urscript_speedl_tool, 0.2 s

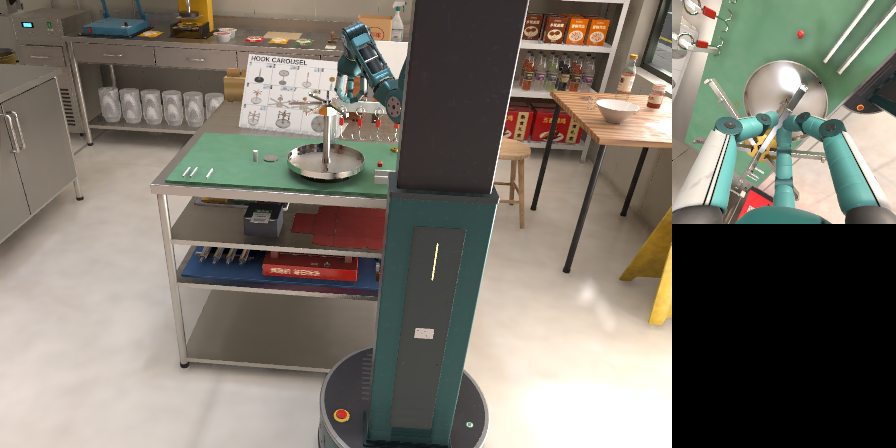R 62 492 1681, -2 98 20, -2 20 -98, 3, tips 0 -15 152, 6 4 148, -6 4 148. Base. Camera 1558, 2 49 87, 100 -4 0

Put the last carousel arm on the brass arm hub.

speedl(in_tool([-0.004, 0.005, 0.041, 0.00, 0.00, 0.00]), a=5)
rq_move(255)
set_thumb([0.000, 0.000, 0.000])
set_index([0.000, 0.000, 0.000])
set_middle([0.000, 0.000, 0.000])
set_base([0.000, 0.000, 0.00])
